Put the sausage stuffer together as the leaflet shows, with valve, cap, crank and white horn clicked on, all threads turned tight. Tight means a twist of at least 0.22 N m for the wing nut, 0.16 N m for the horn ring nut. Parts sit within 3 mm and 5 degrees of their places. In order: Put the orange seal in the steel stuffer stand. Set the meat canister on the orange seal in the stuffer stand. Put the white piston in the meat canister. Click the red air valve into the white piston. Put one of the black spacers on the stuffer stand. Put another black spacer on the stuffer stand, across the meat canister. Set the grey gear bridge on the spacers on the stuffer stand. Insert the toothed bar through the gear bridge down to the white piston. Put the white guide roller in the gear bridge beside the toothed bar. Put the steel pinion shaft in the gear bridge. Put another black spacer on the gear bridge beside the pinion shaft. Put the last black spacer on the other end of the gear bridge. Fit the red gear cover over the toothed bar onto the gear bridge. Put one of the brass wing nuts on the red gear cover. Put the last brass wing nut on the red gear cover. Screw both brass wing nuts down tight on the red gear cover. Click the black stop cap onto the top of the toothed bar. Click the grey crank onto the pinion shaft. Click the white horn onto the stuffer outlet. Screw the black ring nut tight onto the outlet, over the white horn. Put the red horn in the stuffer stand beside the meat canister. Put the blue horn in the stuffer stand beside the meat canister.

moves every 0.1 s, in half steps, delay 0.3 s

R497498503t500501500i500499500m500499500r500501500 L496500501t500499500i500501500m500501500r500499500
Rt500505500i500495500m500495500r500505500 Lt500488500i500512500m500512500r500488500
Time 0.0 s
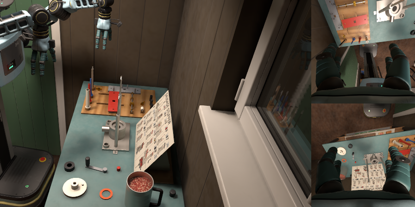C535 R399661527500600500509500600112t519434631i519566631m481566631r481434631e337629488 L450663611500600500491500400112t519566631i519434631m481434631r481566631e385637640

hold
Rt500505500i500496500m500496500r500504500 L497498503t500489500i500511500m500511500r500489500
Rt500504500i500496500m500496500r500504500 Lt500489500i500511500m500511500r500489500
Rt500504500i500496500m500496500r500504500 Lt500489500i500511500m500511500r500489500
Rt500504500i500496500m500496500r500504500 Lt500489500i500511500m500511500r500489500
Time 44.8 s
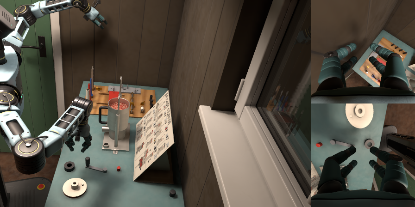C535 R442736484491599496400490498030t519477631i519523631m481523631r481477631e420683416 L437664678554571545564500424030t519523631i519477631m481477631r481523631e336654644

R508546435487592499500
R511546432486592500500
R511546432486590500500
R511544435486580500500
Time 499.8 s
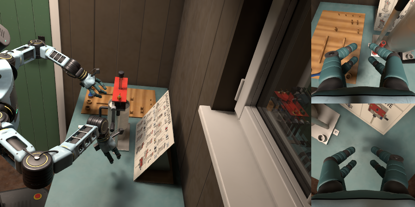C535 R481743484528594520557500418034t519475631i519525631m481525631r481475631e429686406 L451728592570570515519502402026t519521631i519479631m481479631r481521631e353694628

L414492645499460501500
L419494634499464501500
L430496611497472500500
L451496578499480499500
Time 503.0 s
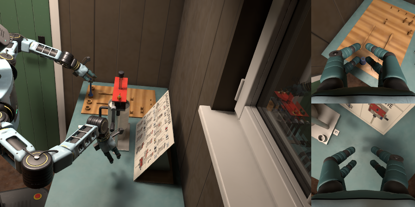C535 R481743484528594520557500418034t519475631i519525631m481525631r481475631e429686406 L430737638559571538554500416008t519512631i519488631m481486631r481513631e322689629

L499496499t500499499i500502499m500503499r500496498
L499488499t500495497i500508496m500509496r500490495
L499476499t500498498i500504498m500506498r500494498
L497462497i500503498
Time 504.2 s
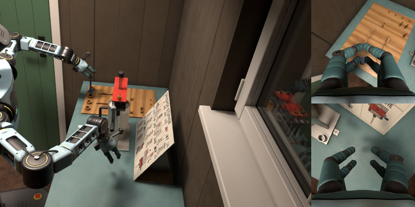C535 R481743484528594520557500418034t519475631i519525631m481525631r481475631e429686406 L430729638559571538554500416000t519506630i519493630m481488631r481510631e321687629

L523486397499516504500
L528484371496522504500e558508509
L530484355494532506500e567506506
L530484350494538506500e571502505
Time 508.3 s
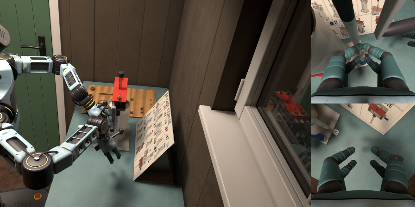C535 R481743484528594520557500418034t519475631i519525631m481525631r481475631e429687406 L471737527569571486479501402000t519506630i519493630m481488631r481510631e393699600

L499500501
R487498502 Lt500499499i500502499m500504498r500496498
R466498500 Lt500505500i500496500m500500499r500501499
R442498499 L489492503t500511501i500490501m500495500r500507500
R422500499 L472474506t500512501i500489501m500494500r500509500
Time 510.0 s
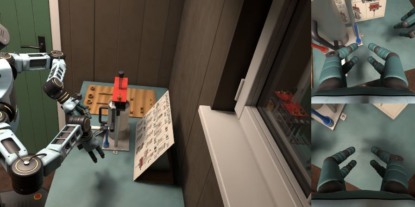C535 R463743483528594520557500418034t519475631i519525631m481525631r481475631e424686400 L441731527570570485479501402022t519519631i519481631m481481631r481519631e386698609

hold
hold
hold
L499500501
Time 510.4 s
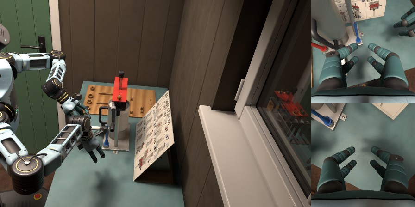C535 R463743483528594520557500418034t519475631i519525631m481525631r481475631e424686400 L441731527569571486479501402022t519519631i519481631m481481631r481519631e386698609

hold
hold
hold
hold
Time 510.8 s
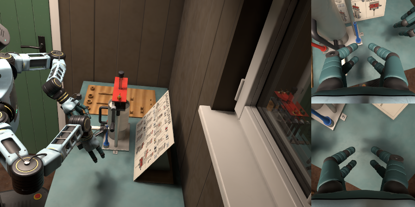C535 R463743483528594520557500418034t519475631i519525631m481525631r481475631e424686400 L441731527569571486479501402022t519519631i519481631m481481631r481519631e386698609

done
